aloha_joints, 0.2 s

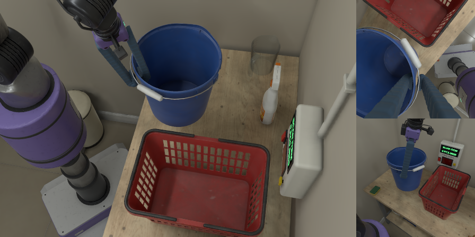R joints 55 2 128 19 54 38, 351 -267 417, 19 19 -96, -95 26 -14, 12. Torso joints 371. Camera 128 -962 1318, 23 46 -86, 84 -55 -7
[0.956, 0.032, 2.242, 0.331, 0.938, 0.663, 0.06, 0.371]

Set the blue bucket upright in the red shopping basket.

[0.995, -0.018, 2.173, 0.332, 1.005, 0.785, 0.00, 0.371]
